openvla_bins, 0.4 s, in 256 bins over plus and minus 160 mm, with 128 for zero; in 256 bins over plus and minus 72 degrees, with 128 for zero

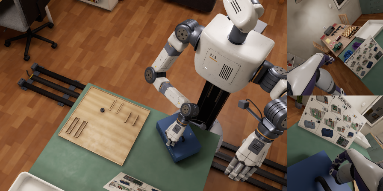R 163 251 1456, -5 55 84, -65 62 -44, 1, tips 25 42 120, 22 53 122, 5 63 125, -10 43 56, -22 42 51. L 315 216 911, -3 51 86, 62 -67 42, 96, tips 15 12 123, 21 -106 124, 4 -106 125, -13 -107 122, -28 -104 102. Base. Camera 1487, 3 -51 -86

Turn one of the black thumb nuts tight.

128 128 128 127 128 128 0 123 129 129 128 126 128 128 128 130 128 128 128 128 128 128 128 128 128 128 128 128 255 128 128 128 128 128 128 128 128 128 128 128 128 128 128 128 128 128 128
